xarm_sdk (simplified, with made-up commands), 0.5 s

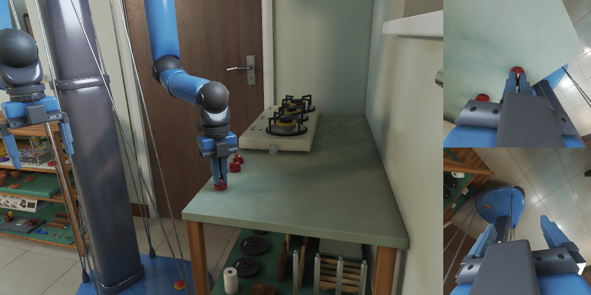R 215 -220 175, 0 0 -100, 0 -100 0, 94. L 369 146 31, 0 0 -100, -41 -91 0, 10. Base. Camera 957 -358 384, -71 63 -32, 68 73 -7
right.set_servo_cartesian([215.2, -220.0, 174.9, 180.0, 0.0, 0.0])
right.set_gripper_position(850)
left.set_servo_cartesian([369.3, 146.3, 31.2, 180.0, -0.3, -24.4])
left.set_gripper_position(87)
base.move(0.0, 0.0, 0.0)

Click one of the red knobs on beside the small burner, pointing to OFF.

right.set_servo_cartesian([215.2, -219.8, 175.0, 180.0, 0.0, 0.0])
left.set_servo_cartesian([355.7, 206.5, 60.1, 180.0, 0.2, -19.0])
left.set_gripper_position(0)
base.move(-0.1, 0.1, 0.0)
